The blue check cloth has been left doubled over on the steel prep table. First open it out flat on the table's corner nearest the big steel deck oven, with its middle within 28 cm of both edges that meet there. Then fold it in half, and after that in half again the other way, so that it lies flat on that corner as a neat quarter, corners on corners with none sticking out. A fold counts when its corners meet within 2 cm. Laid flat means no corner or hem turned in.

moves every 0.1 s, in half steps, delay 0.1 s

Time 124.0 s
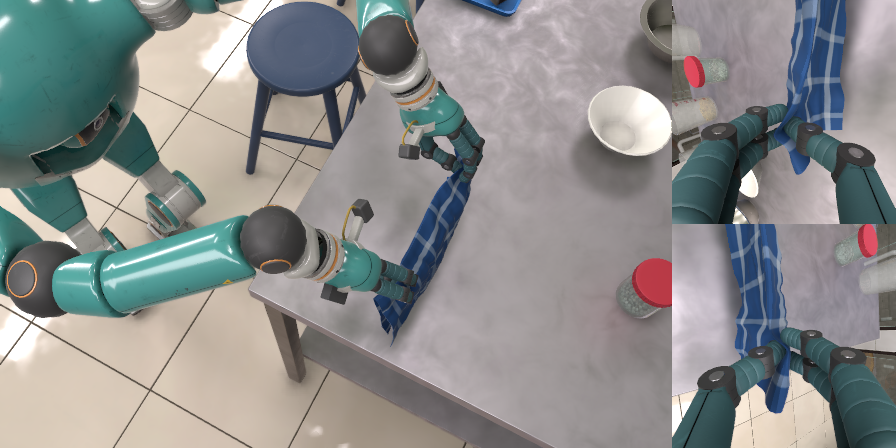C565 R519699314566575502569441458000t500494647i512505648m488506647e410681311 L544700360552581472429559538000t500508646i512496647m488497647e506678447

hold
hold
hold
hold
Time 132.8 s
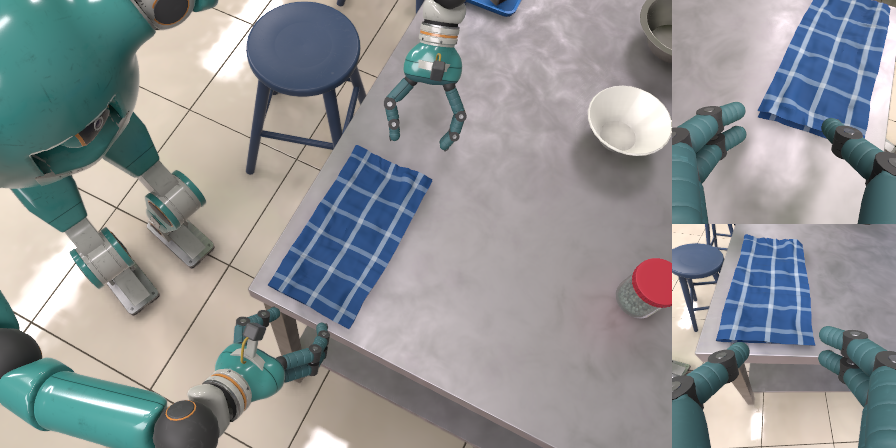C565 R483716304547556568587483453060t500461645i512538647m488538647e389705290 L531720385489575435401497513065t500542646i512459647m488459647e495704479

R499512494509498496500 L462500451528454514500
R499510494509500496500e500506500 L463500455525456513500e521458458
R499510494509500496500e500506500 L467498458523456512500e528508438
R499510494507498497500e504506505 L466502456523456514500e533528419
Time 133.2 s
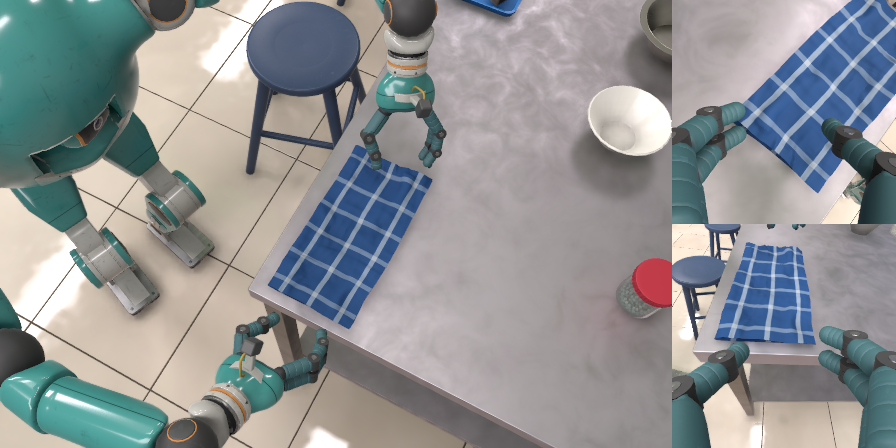C565 R483718303548549572587484453060t500461645i512538647m488538647e389707291 L523720375502587450403489477065t500542646i512459647m488459647e499690473

R502512495509498496500 L464502452528454514500e533522403
R501510493509498496500 L460498447530452515500e531514383
R499512492510498498500 L457498444530450515500e522498378
R499510492511498495500 L459498444530448514500e512474386
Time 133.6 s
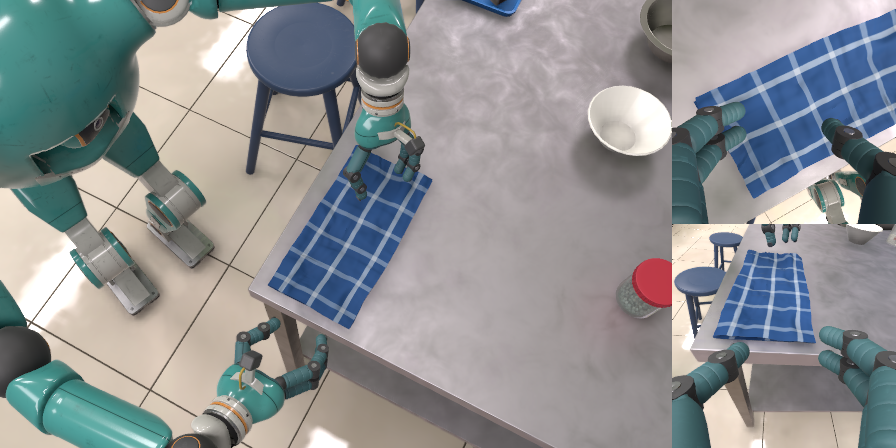C565 R483720302548543576587485453060t500461645i512538647m488538647e390709292 L515720365506596472419488443065t500542646i512459647m488459647e506695452

R499512494511498495500 L462498447530450514500e505460398
R499514494510500498500 L464500452527456512500e498462408
R501506493506500498500 L474500463521466508500e494468435
R500504496504500498500 L484500477513476505500e494474461
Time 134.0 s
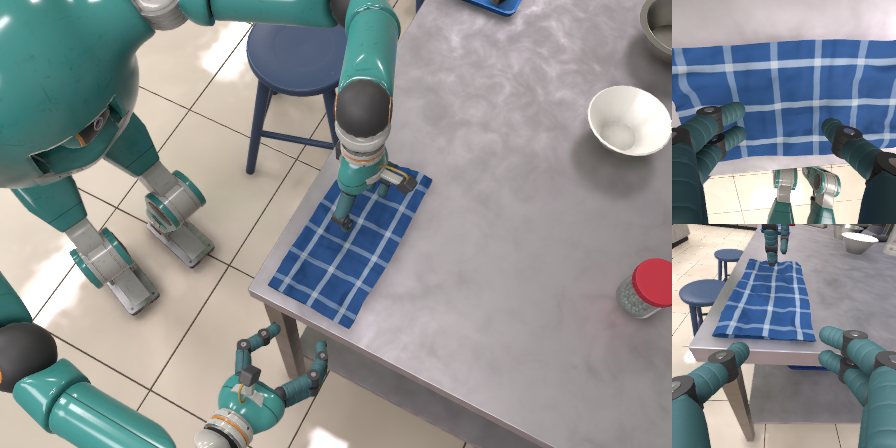C565 R483723300549535580587486453060t500461645i512538647m488538647e391710293 L507720354503600495445497417065t500542646i512459647m488459647e507689429

L490500487507486506500e496482476
R500502500502498499500 L494500492503492503500e498490490
Le499494498
R500500500500500500500
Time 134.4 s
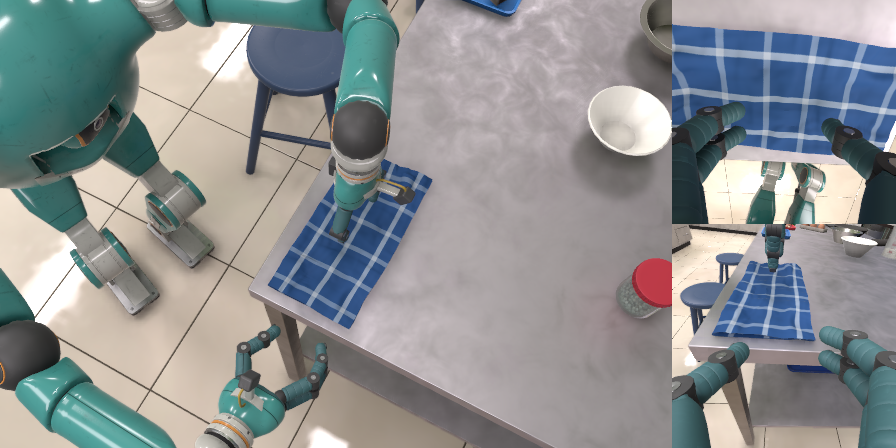C565 R483723300548534581587486453060t500461645i512538647m488538647e392709294 L505720352501600501453501411065t500542646i512459647m488459647e506684423

L500500500
hold
L499504498
L499520498e501496506
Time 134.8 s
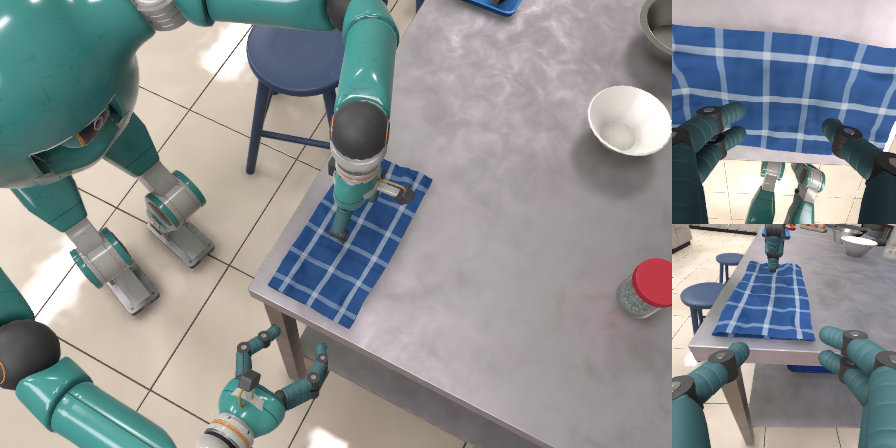C565 R483723300549534581587486453060t500461645i512538647m488538647e392709294 L505720352501600500453500412065t500542646i512459647m488459647e506684423

L499540498e501498508
L499550498e502510510
L498554496e502518504
L499540498
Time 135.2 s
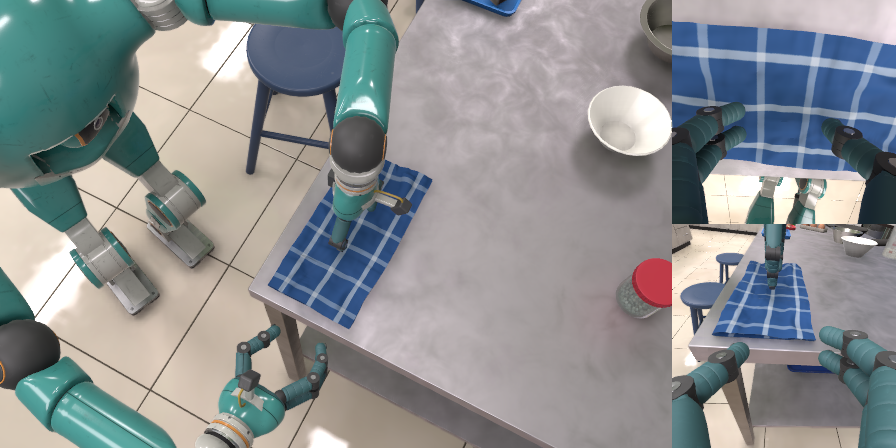C565 R483723300549534581587486453060t500461645i512538647m488538647e392709294 L504731351501600500453500412065t500542646i512459647m488459647e506686424

L500526500
L500518500
L500516500
L500510500
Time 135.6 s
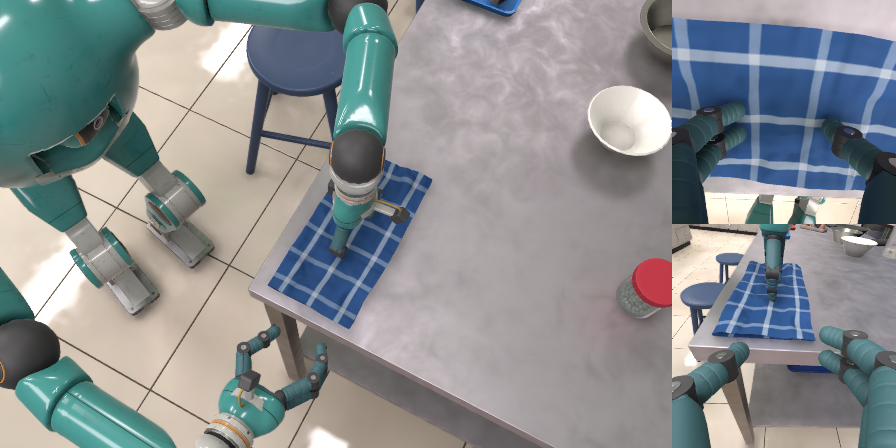C565 R483723300549534581587486453060t500461645i512538647m488538647e392709294 L504735351500600500453500412065t500542646i512459647m488459647e506687425

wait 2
Lt500496499i500504500m500504500
Lt500495500i500505500m500505500
L500506500t500495500
Lt500495500i500505500m500505500
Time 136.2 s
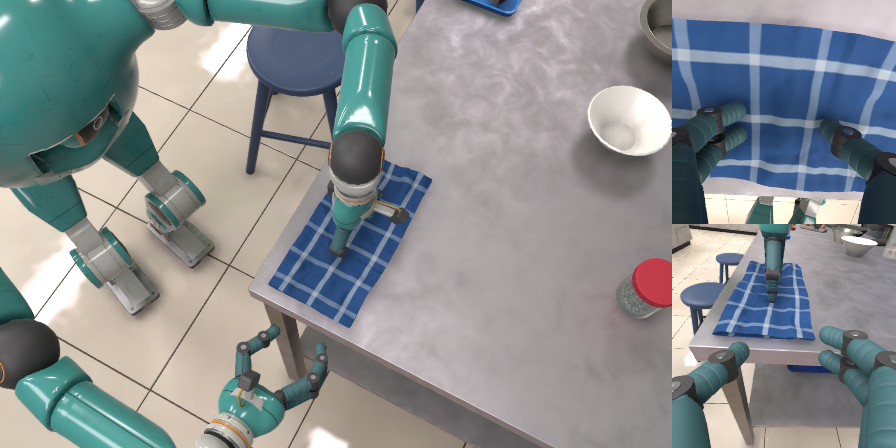C565 R483723300549534581587486453060t500461645i512538647m488538647e392709294 L504735351501600500453501412062t500539645i512461646m488460646e506688425

Lt500495500i500505500m500505500
Lt500495500i500505500
Lt500495500i500505500m500505500
Lt500495500i500505500
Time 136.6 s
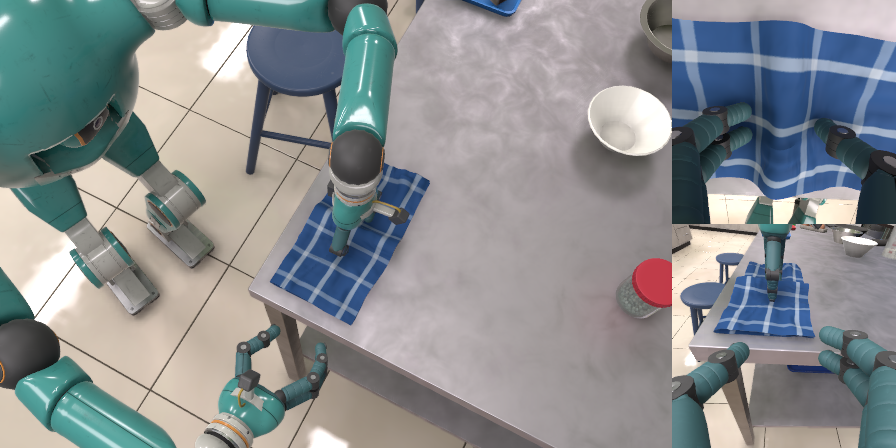C565 R483723300549534581587486453060t500461645i512538647m488538647e392709294 L504735351501600500453500412052t500535645i512465646m488465646e506688425

Lt500495500i500505500m500504500
Lt500495500m500504501
Lt500495500i500504501m500504501
Lt500495500i500504500m500504500
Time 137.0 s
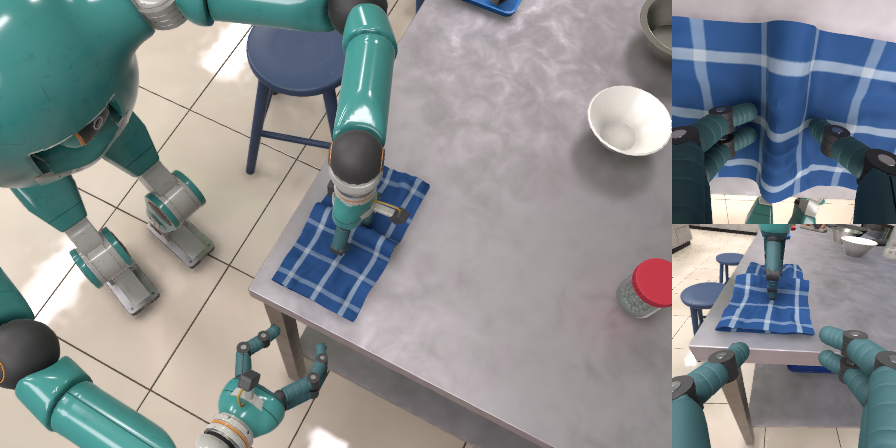C565 R483723300549534581587486453060t500461645i512538647m488538647e392709294 L504735351501600500453500412042t500529645i512470646m488469646e506688425

Lt500495500i500505500m500505500
Lt500495500i500505500m500505500
Lt500495500i500505500
Lt500495500i500504500m500504500
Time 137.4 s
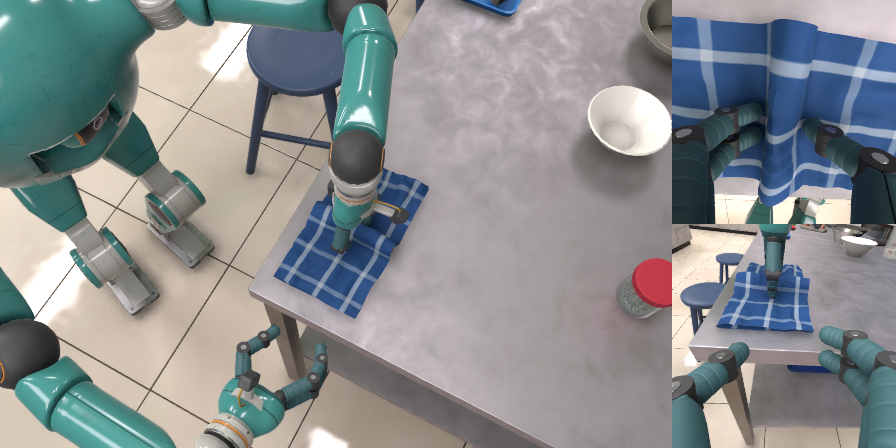C565 R483723300549534581587486453060t500461645i512538647m488538647e392709294 L504735351501600500453500412032t500524645i512474646m488474646e506688425

Lt500495500i500504500m500504500
Lt500496500i500504500m500504500
Lt500496500i500504500m500504500
Lt500496500i500504500
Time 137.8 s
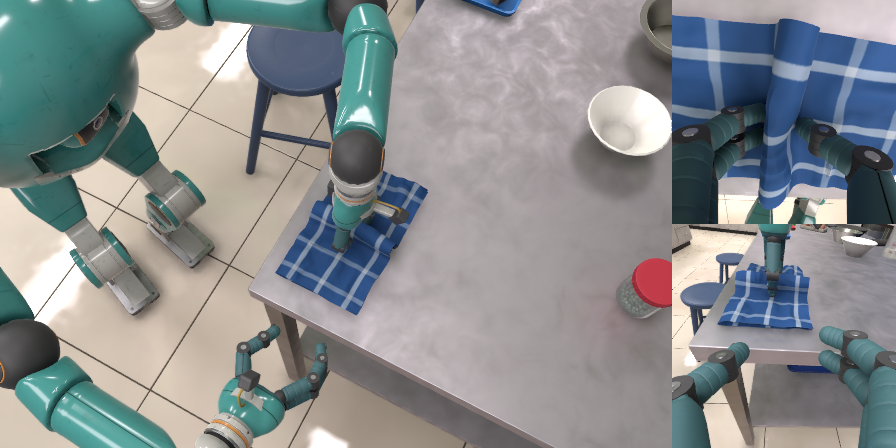C565 R483723300549534581587486453060t500461645i512538647m488538647e392709294 L504735351501600500453500412021t500517645i512480646m488479646e506688425

Lt500496501i500504501m500503501
Lt500496501i500504501m500503501
Lt500496500i500504500m500504500
Lt500495500i500505500m500505500
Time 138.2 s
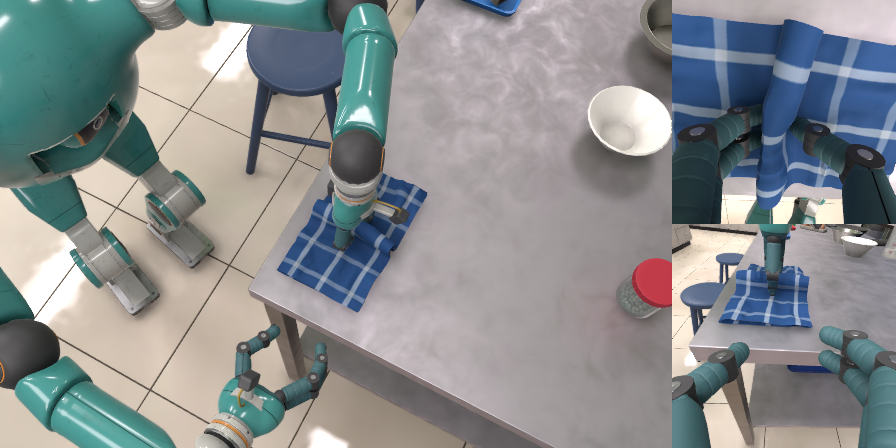C565 R483723300549534581587486453060t500461645i512538647m488538647e392709294 L504735351501600500453500412013t500513646i512483647m488482646e506688425

Lt500495500i500505500m500505500
Lt500496500i500505500
Lt500496500i500505500m500504500
Lt500496500i500505500m500504500
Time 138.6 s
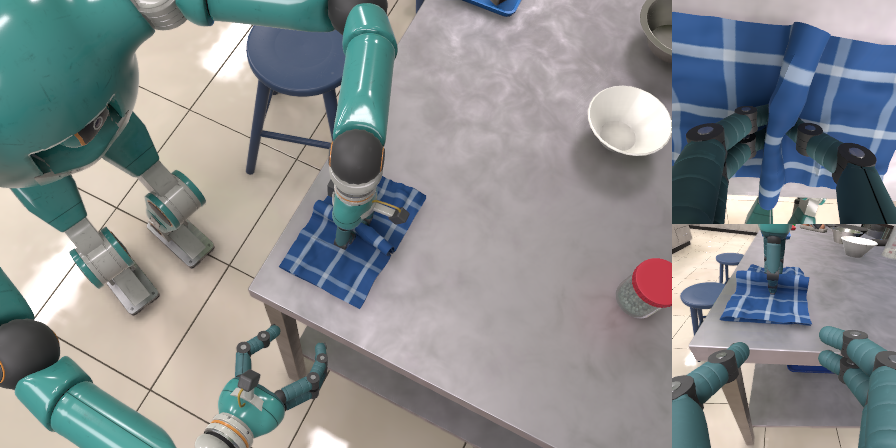C565 R483723300549534581587486453060t500461645i512538647m488538647e392709294 L504735351501600500453500412001t500507645i512489646m488488646e506688425

Lt500496500i500505500m500504500
Lt500501500i500506500m500505500
Li500502500m500506500
Lt500500499i500501499
Lm500506499
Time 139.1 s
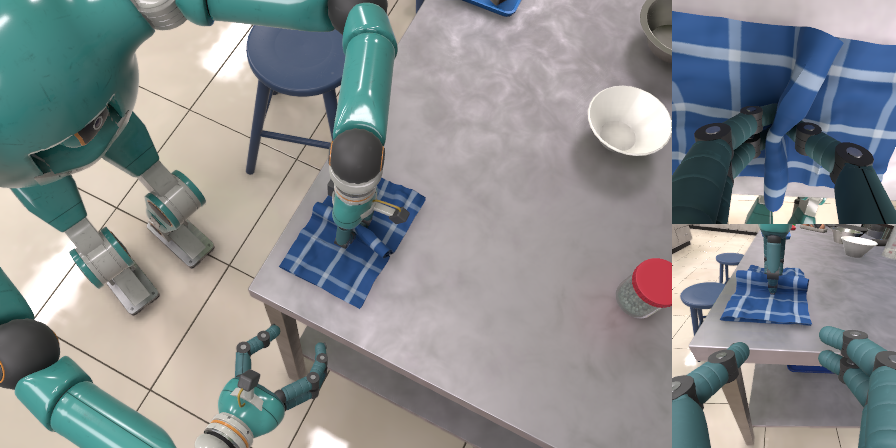C565 R483723300549534581587486453060t500461645i512538647m488538647e392709294 L504735351501600500453500412000t500508646i512492647m488491647e506688425

Lm500506499
Lt500496499i500503499m500503499
Lt500492496i500507497m500506497
Lt500487494i500511496m500509496
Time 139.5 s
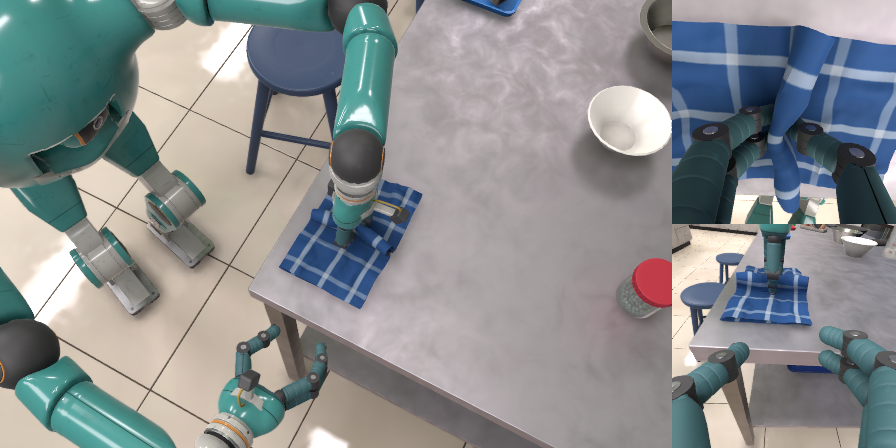C565 R483723300549534581587486453060t500461645i512538647m488538647e392709294 L504735351501600500453500412000t500508646i512492647m488493647e506688425

Lt500486493i500511495m500511495
hold
hold
hold
L501508502
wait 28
L500490500
L499468498
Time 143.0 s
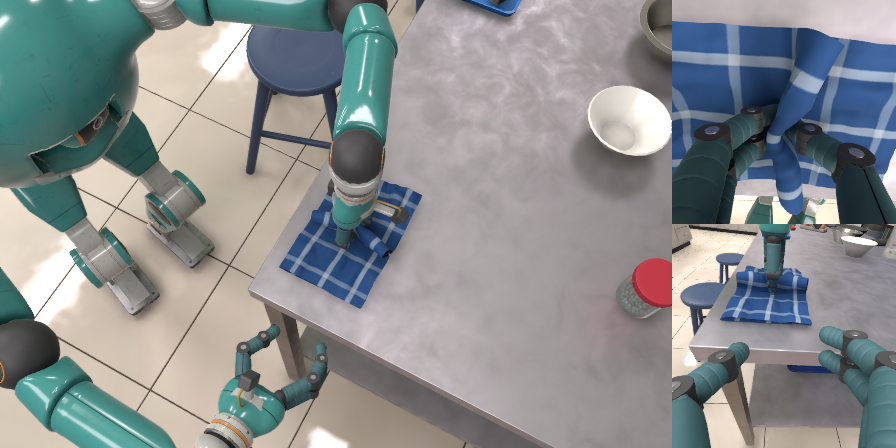C565 R483723300549534581587486453060t500461645i512538647m488538647e392709294 L504734351500600500453500412000t500508645i512493646m488493647e506687425

L498438494
L495418493e495452487
L490414482e491442478
Re500502500 L486418471e486438467
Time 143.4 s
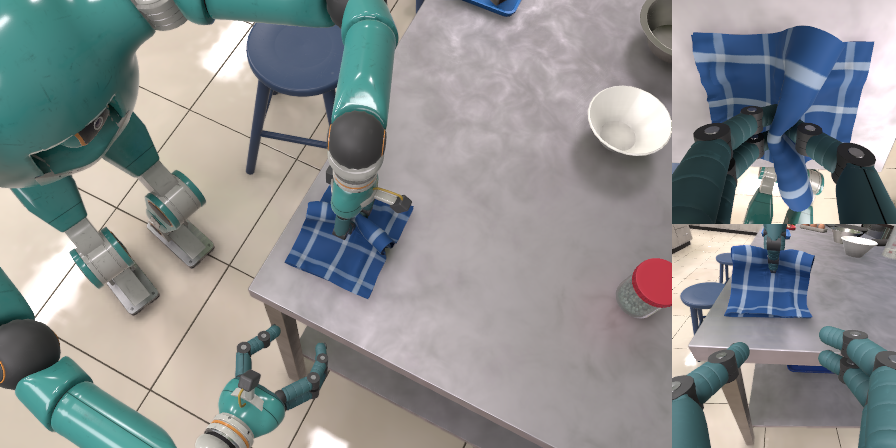C565 R483723300549534581587486453060t500461645i512538647m488538647e392709294 L504721350501600500453500412000t500507645i512493646m488494646e506682423

L479426461501500502500e479438461
L477436462e478446457
L490468482502500499500
L507506512503500497500
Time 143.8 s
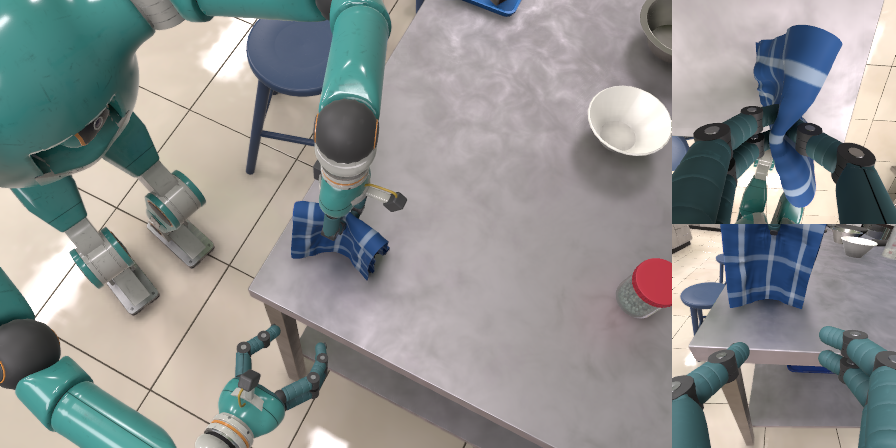C565 R483723300549534581587486453060t500461645i512538647m488538647e393709294 L499706342500600501453501412000t500507645i512493646m488494646e502669414

L523528540493500503500
L531536557479500511500
L531540558471500514500
L526540550469500515500
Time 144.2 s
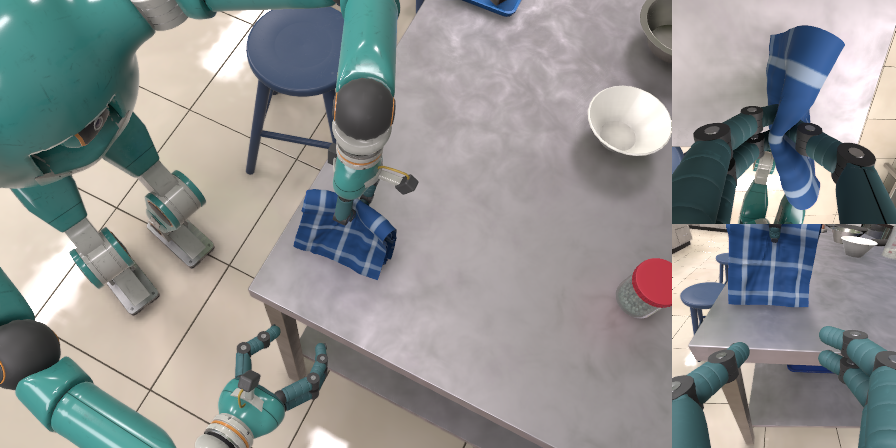C565 R483723300549534581587486453060t500461645i512538647m488538647e392709294 L504712351496600491454490412000t500508645i512493646m488494646e505671425

L523542544470500517500
L523546544470500517500
L522546543469500515500
L521544539471500514500
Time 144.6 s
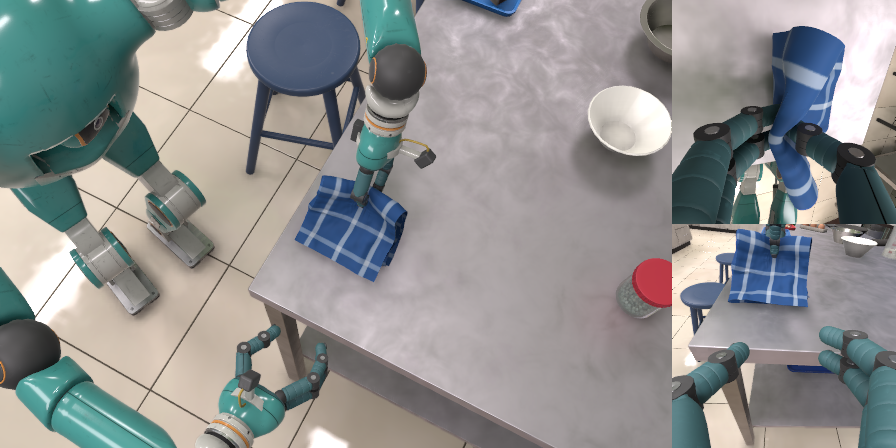C565 R483723300549534581587486453060t500461645i512538647m488538647e393709294 L509722360484594469456465417000t500508645i512493646m488494646e505677449

L520540537473502514500
L521534534477500512500
L516524528482500510500
L510516519490500507500
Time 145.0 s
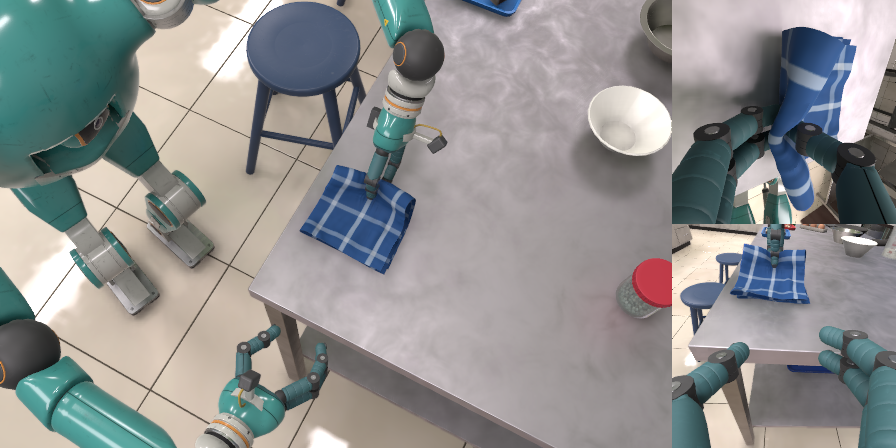C565 R483723300549534581587486453060t500461645i512538647m488538647e393709294 L513730368475584452461446425000t500508645i512493646m488494646e501678465

L507508510494500502500
hold
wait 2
L501498502t500487494i500510496m500510496
L502498504t500495497i500502498m500502498
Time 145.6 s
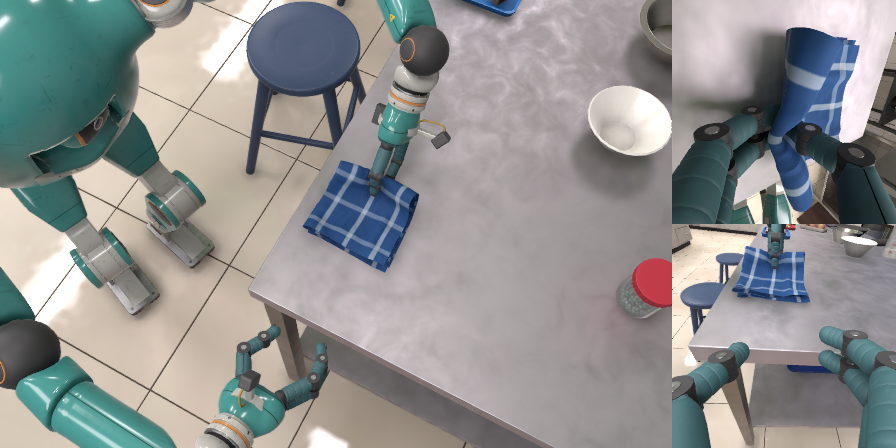C565 R483723300549534581587486453060t500461645i512538647m488538647e393709294 L514731370473582449462443428000t500508645i512493646m488494646e500677468

L502496504t500514500i500485501m500484501
L502496504t500526501i500476501m500474501
L502496504t500532501i500470501m500469500
L502498506t500523500i500477500m500477500
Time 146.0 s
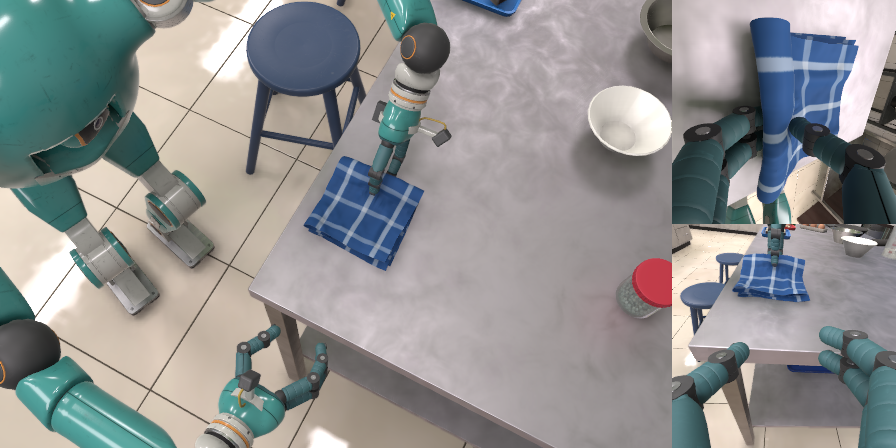C565 R483723300549534581587486453060t500461645i512538647m488538647e393709294 L514730370473582449462443428019t500519646i512482647m488482647e500677468

L502498506m500487499
L502498506
L506496508502500499500
L508492514504500498500
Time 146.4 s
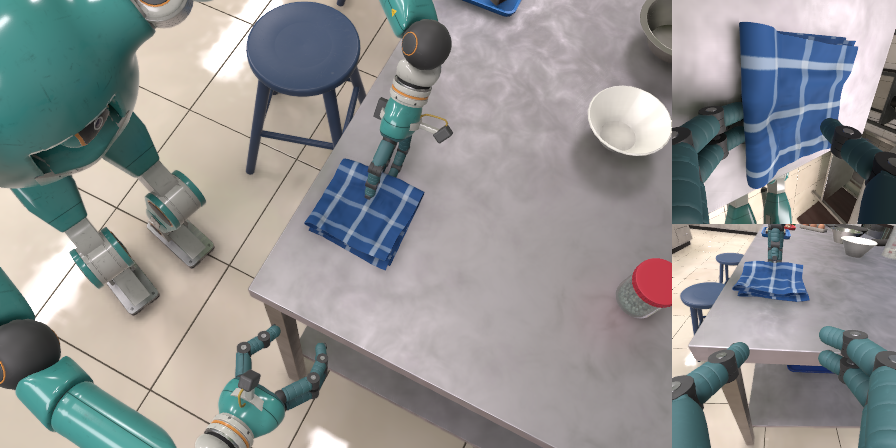C565 R483723300549534581587486453060t500461645i512538647m488538647e393709294 L515730371473582449462443428064t500541646i512460647m488460647e499676469

L512488523506500498500
L515482531507500497500
L512464523511500495500
L505446511514500492500
